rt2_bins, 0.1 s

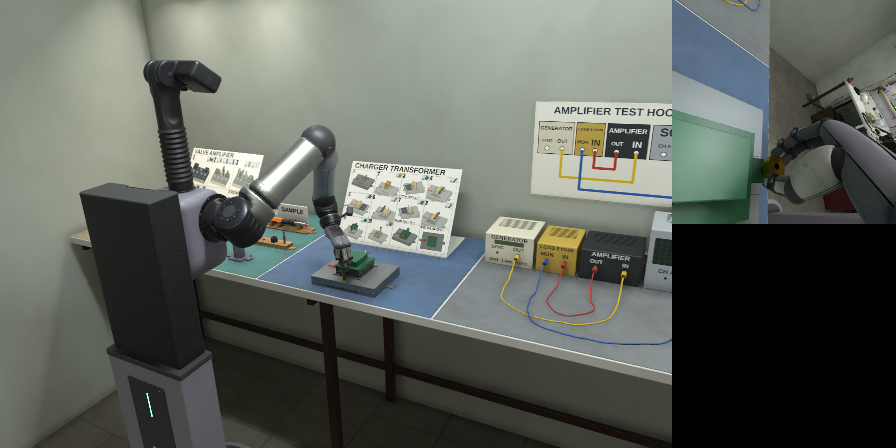R 412 -232 84, -1 1 -100, -59 -81 0, 17, tips 10 24 104, 20 53 105, 5 53 105, -9 36 47. Base. Camera -867 -1020 766, 79 50 -35, 51 -86 -6

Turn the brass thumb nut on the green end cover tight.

0 129 128 128 129 127 110 248 125 118 132 129 131 130 128 132 129 128 128 128 128 128 128
